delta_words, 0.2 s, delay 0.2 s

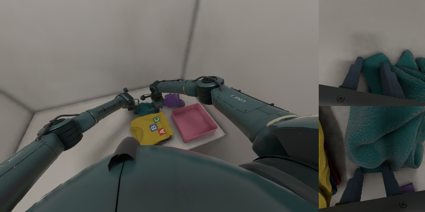R -19 599 468, -1 100 1, -33 -1 94, 32. L -191 599 496, -6 88 47, 99 0 12, 33. Base. Head -14 50. Camera 1400, 0 77 64, 100 0 0

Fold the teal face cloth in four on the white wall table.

R left 1 down 8 L down 5 tipaway 0 close 1
